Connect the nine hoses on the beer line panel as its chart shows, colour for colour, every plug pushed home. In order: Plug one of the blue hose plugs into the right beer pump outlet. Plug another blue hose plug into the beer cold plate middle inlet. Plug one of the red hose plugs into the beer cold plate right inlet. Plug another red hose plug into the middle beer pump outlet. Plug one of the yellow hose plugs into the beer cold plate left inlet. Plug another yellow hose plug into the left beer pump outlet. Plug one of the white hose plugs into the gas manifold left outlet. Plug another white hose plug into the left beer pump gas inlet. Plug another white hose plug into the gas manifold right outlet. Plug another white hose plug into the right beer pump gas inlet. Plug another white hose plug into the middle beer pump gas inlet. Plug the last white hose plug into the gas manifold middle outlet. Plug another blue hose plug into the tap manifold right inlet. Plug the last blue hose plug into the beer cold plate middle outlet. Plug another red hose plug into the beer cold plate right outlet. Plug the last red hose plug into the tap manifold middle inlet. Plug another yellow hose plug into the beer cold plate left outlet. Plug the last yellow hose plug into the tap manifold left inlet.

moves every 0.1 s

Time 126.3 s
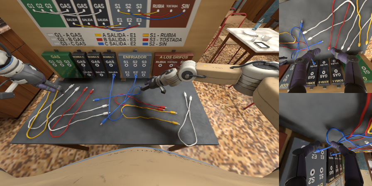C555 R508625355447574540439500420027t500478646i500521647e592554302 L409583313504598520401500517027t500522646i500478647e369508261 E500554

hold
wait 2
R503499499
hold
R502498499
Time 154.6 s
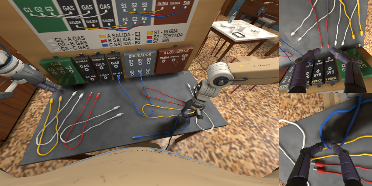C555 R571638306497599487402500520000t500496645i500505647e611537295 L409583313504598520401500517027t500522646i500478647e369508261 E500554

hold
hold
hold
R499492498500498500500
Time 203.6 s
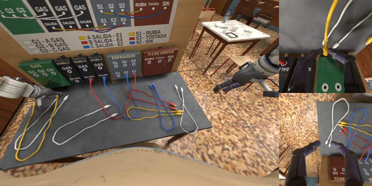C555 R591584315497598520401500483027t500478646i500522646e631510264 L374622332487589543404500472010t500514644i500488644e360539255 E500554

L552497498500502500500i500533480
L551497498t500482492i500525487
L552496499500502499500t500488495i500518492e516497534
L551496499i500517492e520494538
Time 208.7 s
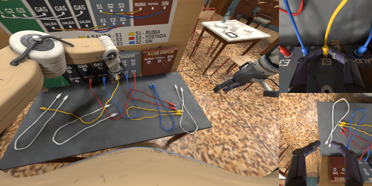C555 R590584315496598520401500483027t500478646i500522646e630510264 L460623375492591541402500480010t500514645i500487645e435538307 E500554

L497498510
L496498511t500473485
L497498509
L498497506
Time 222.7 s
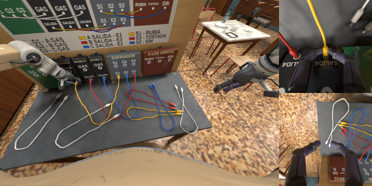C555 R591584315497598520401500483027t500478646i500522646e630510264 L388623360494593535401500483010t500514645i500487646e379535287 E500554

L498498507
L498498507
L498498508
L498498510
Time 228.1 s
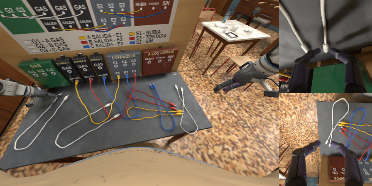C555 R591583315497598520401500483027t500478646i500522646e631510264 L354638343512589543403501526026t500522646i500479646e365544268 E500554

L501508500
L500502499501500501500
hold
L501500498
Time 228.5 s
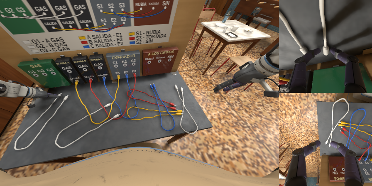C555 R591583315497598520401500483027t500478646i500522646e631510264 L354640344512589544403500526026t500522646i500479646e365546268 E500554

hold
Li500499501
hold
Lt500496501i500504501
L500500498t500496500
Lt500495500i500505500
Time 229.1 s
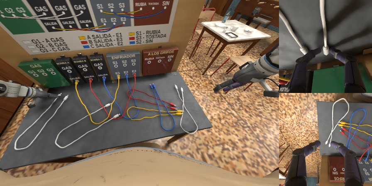C555 R591583315497598520401500483027t500478646i500522646e631510264 L354640344512589544403500526021t500519646i500481647e365546268 E500554

L500501497t500494500i500506500
L499502498i500506500
Lt500495500i500505500
Lt500495498i500508497
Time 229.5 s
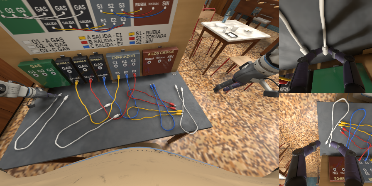C555 R591583315497598520401500483027t500478646i500522646e630510264 L353640344512589545403500526014t500515647i500484647e365546268 E500554

Lt500483492i500524488
Lt500474485i500538476
Lt500471483i500541473
hold
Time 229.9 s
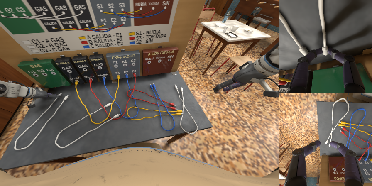C555 R591583315497598520401500483027t500478646i500522646e631510264 L353640344511589545403499526010t500513645i500487646e365546268 E500554

Lt500473484i500540474
L501501497
L501500497
L501493497
L501483497
L501471497500498500500t500475486i500537477
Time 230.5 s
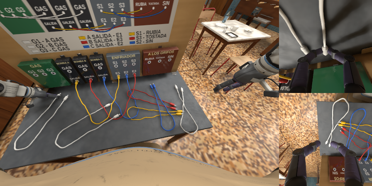C555 R591583315497598520401500483027t500478646i500522646e631510264 L354637343512589544403500526009t500512645i500486646e364544267 E500554

L499461495500496500500t500481491i500530484
L497455494499493499500t500487494i500522490
L494453494499490499500t500484492i500526487
L490452493499487500500t500480490i500530484
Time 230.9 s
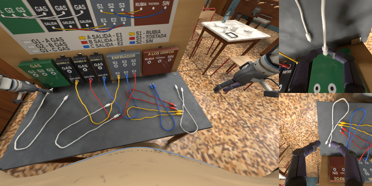C555 R591583315497598520401500483027t500478646i500522646e631510264 L352620341507589545401500516010t500513645i500486646e361537259 E500554

L487452492498484500500t500477488i500533480
L485453493498482499500t500475486i500537477
L484457498498481499500t500472484i500540474
L486473509498485500500e508485519
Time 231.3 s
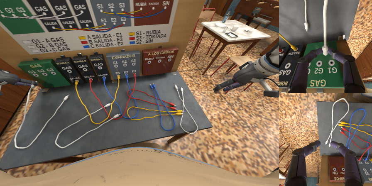C555 R591583315497598520401500483027t500478646i500522646e631510264 L345601339497590544400501491010t500513645i500487646e360533256 E500554

L491491519499491500500e512488529
L495500517500495501500
L498502510500498501500
L499500503t500475486i500537477
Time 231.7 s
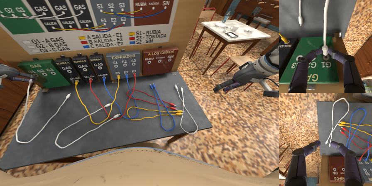C555 R591584315497598520401500483027t500478646i500522646e631510263 L342600345493590542402501482009t500513645i500487646e363530264 E500554

Lt500480490i500530484
L501498500t500486494i500522490
L501498500t500488495i500519492
Li500520491
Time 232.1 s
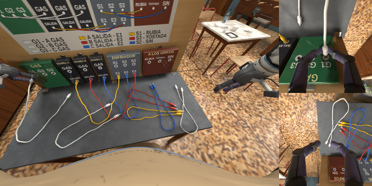C555 R591583315497598520401500483027t500478646i500522646e631510264 L341601346493590543402501482011t500513645i500486646e364530265 E500554

hold
hold
L500497503499499500500
L499496508
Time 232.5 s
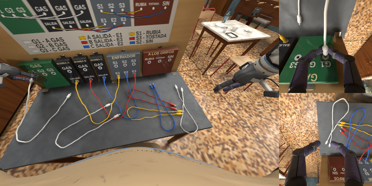C555 R591583315497598520401500483027t500478646i500522646e631510264 L341600347493591542402501482011t500514646i500486646e365529266 E500554

L500498509
L500500506
L500500503
L500499502
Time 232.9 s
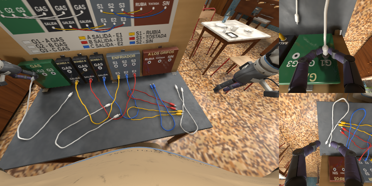C555 R591583315497598520401500483027t500478646i500522646e631510264 L341601350493591542402500482011t500514646i500486646e367529270 E500554

L501498501
Lt500485494i500522490
L501498500t500487494i500520491
hold
Lt500485493i500522490
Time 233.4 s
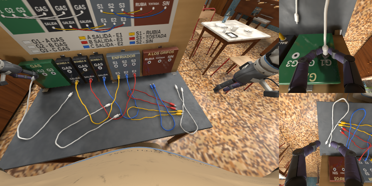C555 R591583315497598520401500483027t500478646i500522646e631510264 L341601351493591541402500482011t500513646i500486646e367529271 E500554

Lt500482492i500526487
L501498500t500478489i500532482
L500498502t500476487i500535479
L500498504t500473484i500538475
L500497505t500472484i500540474
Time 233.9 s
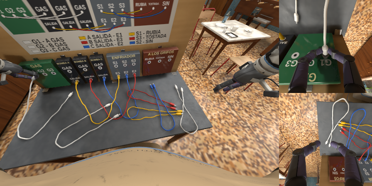C555 R591583315497598520401500483027t500478646i500522646e631510264 L340601351493591541402500482009t500512645i500486646e368529273 E500554

L500497507
L500498507t500473484
L500497507
L499497509
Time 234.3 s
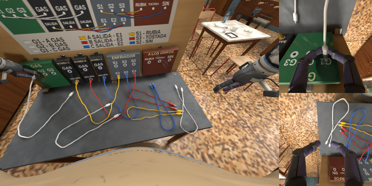C555 R591583315497598520401500483027t500478646i500522646e630510265 L340601353493591541402500481009t500512645i500486646e370529276 E500554

L499497510
L499498511
L499498511
L500497508
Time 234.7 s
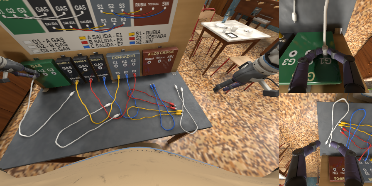C555 R591584316497598520401500483027t500478646i500522646e630510265 L340601355493591540402500481009t500512645i500486646e372530280 E500554

L500497506
hold
L500497506
hold
hold
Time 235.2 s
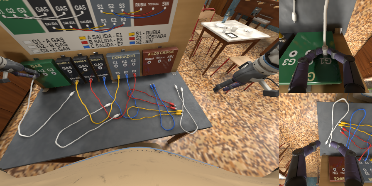C555 R591584316497598520401500483027t500478646i500522646e630510265 L340601354493591540402500481009t500512645i500486646e372530279 E500554

L501497503t500486493i500523489
L501497500t500499500i500501500
L501497500t500502500i500498500
L501496499t500503500i500496500
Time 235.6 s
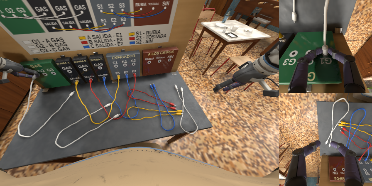C555 R591584315497598520401500483027t500478646i500522646e631510264 L340601354493591541402500482013t500514645i500485646e371529277 E500554

L502490494t500506500i500494500
L503483487t500507500i500494500
L504479483t500505501
L504480483i500498500
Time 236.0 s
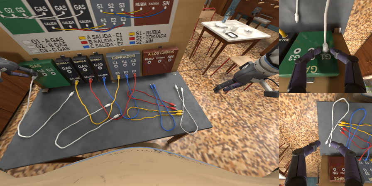C555 R591583315497598520401500483027t500478646i500522646e631510263 L341595350492591542402500482026t500521645i500479646e367527270 E500554

L503487489
L502493495
hold
hold
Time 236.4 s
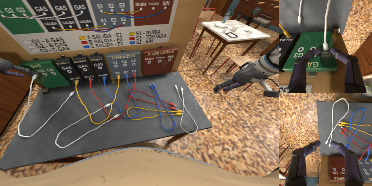C555 R591583315497598520401500483027t500478646i500522646e631510264 L341592347492591542402500482027t500522646i500478646e366526268 E500554

hold
hold
hold
L509499498499503500500
L520500498498507500500
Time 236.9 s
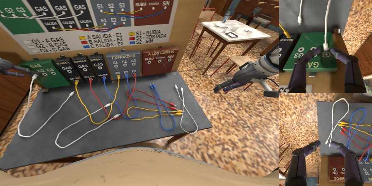C555 R591583315497598520401500483027t500478646i500522646e631510264 L342592347493591541401500483027t500522646i500478646e366526268 E500554

L531502498498511500500
L540503497497514500500
L544503497497516500500
L545505497497517500500e503497505
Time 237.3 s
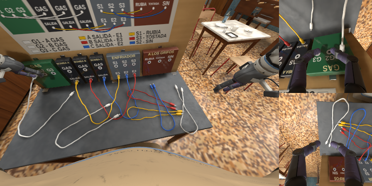C555 R591583315497598520401500483027t500478646i500522646e631510264 L358594347500592538400499502027t500522646i500478646e365526267 E500554

L543512498497516500500e504498507
L538521498497514500500
L524533499498509499500
L512540500499505499500
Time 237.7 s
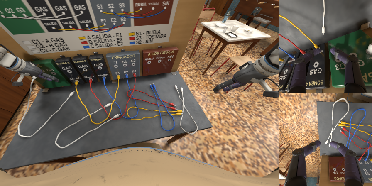C555 R591584315497598520401500483027t500478646i500522646e630510264 L373603347507594534402499521027t500522646i500478646e366528269 E500554

L504544500
L501544501
L500540500
L500530500501501500500
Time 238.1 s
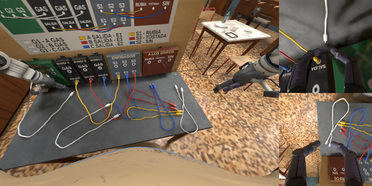C555 R591584315497598520401500483027t500478646i500522646e631510264 L374622347508594533403500523027t500522646i500478646e368535273 E500554

L500520500
L500511500
L500504499
hold
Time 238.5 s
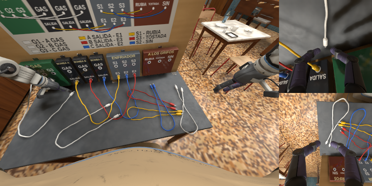C555 R591584315497598520401500483027t500478646i500522646e631510263 L374629347508594533403500524027t500522646i500478646e368539274 E500554

L500499499
hold
hold
hold
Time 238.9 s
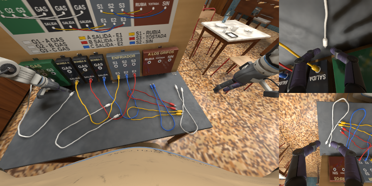C555 R591584315497598520401500483027t500478646i500522646e631510264 L374629347508594533403500524027t500522646i500478646e368539274 E500554

L501506499500501500500
L501515500500502500500
L501521501500503500500
L501522501
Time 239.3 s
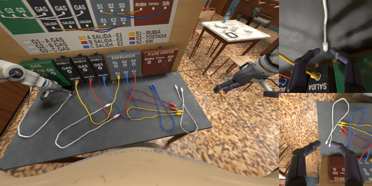C555 R591584315497598520401500483027t500478646i500522646e631510264 L374636348509594532404500527027t500522646i500478646e370542276 E500554

L501517500
L501509500
L500502499
hold
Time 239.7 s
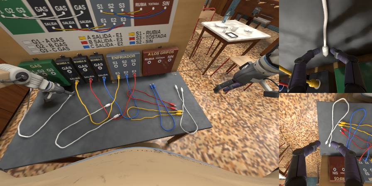C555 R591584315497598520401500483027t500478646i500522646e631510264 L374640348509594533404500527027t500521646i500478646e371545278 E500554

L500500499
Lt500501500
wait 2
L500500498t500496501i500504501
L500501497
Lt500496500i500504500
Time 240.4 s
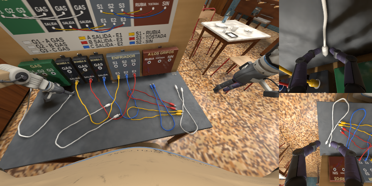C555 R591584315497598520401500483027t500478646i500522646e630510264 L374640349509594533404500527022t500519647i500481647e371545277 E500554

L501503497t500494500i500506500
Lt500494500i500506500
Lt500494500
Lt500494500i500506500
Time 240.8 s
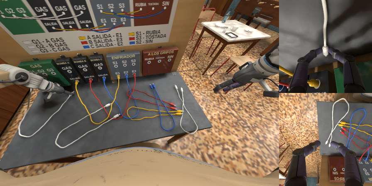C555 R591584315497598520401500483027t500478646i500522646e630510264 L374640349509594533404499527014t500516647i500485647e371545277 E500554

Lt500493497i500509496
Lt500482491i500526487
Lt500472484i500539475
Lt500470482i500540472
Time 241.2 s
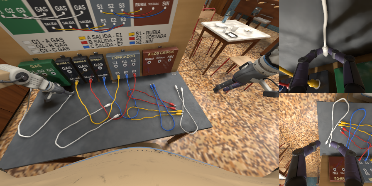C555 R591584315497598520401500483027t500478646i500522646e630510264 L374640349509594533404499527010t500513645i500487646e371545277 E500554

Lt500471483
L500501497i500540473
L500493497t500472484
L501484497e498490500
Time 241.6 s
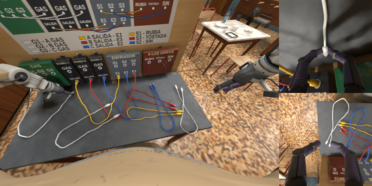C555 R591584315497598520401500483027t500478646i500522646e631510264 L374639348509594533404500527009t500513645i500487646e371544277 E500554

L501470498t500474486i500538476e496483496
L501460497t500480490i500531483e495480493
L501453498500499500500t500486494i500522489e495478493
L501449498t500483492i500527486
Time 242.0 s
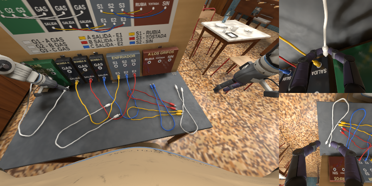C555 R591584315497598520401500483027t500478646i500522646e631510264 L375622347509594533404500526010t500514645i500487646e368536273 E500554

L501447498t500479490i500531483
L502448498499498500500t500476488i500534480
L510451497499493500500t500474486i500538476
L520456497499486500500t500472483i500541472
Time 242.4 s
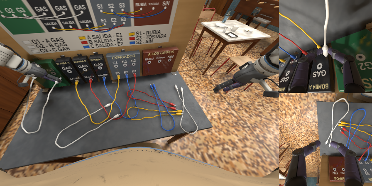C555 R591584315497598520401500483027t500478646i500522646e631510264 L377601347506594534402500519010t500513645i500487646e367528270 E500554

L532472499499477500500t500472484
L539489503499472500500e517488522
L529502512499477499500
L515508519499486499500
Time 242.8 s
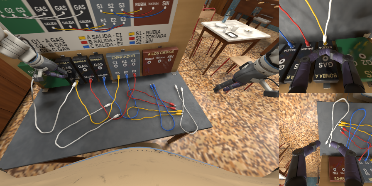C555 R591584315497598520401500483027t500478646i500522646e630510264 L389598350495594533401500486000t500506642i500496642e372523277 E500554

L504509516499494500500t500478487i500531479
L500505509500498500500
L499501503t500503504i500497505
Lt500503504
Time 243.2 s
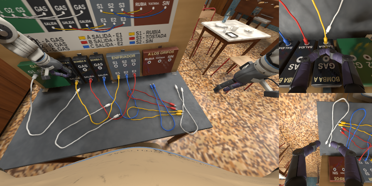C555 R591583315497598520401500483027t500478646i500522646e631510263 L390600354495594532402500482000t500508645i500494645e376524282 E500554

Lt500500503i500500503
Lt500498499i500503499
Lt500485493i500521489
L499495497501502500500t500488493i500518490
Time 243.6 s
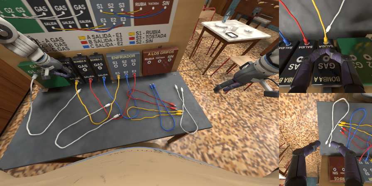C555 R591583315497598520401500483027t500478646i500522646e631510263 L389600354495594532402500483000t500507646i500495646e376524282 E500554

L497488493504505501500t500499497i500504496
L492485484509511501500t500512500i500488500
L486490474514518500500t500516501i500482501
L483499469517522499500
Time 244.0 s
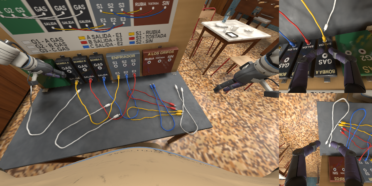C555 R591584315496598520402500483027t500478646i500522646e631510263 L385596347502588547400500502019t500519646i500484646e366526268 E500554

L482507468518523498500
L486520475514519498500
L493536487508511499500t500499500i500499500
L499547498t500499500
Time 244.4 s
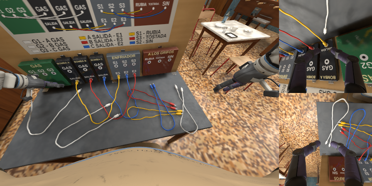C555 R591583315497598520401500483027t500478646i500522646e631510264 L381607340515579559403500524028t500523646i500478647e358537247 E500554

L500552501501501500500i500501500
L501547500
L500540499
L501529499501500499500
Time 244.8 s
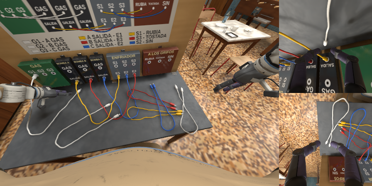C555 R591583315497598520401500483027t500478646i500522646e631510264 L381626340515579559403500525027t500522646i500479646e359541251 E500554

L501518500
L501509500
L501503499
hold
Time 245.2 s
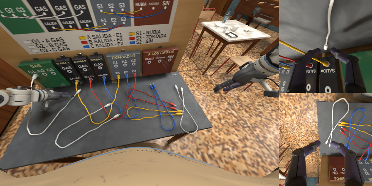C555 R591583315497598520401500483027t500478646i500522646e631510264 L382630341516579560403500525027t500522646i500479646e359542254 E500554

L500499499
hold
hold
L498503500500505501500
L496509502500510501500
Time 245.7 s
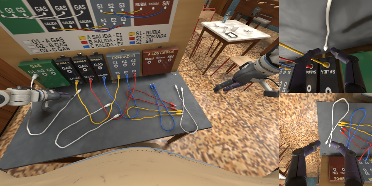C555 R591583315497598520401500483027t500478646i500522646e631510264 L381631341518579559404500530027t500522646i500479646e359543254 E500554

L498515506500509500500
L502518510500506500500
L506512516
L508505520
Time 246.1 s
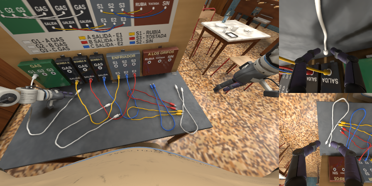C555 R591583315497598520401500483027t500478646i500522646e631510264 L382638347523579557407500537027t500522646i500479646e362546262 E500554

L509503520
L508504517
L506503511
L504501506
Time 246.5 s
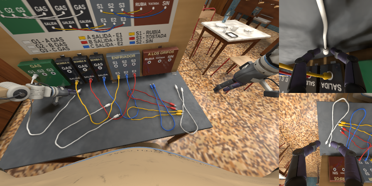C555 R591583315497598520401500483027t500478646i500522646e631510264 L385640353522579557407500537027t500522646i500479646e366548269 E500554

L501500502
L501500500
L500500500500501500500
hold
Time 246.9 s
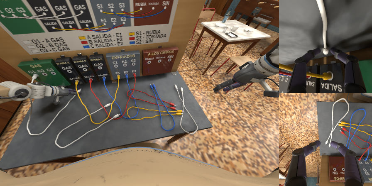C555 R591583315497598520401500483027t500478646i500522646e631510264 L385640354523579557407500537026t500522646i500479646e366548270 E500554

L500500499500500500500i500499500
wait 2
L500500498t500496500i500504500
L500501497
Lt500495500
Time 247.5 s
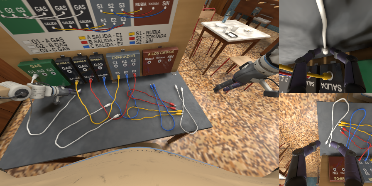C555 R591583315497598520401500483027t500478646i500522646e631510264 L385640354522579558407499537022t500520646i500481646e366548270 E500554

L500502497t500495500i500504500
Lt500495500i500504500
Lt500495500i500504500
Lt500494500i500504501
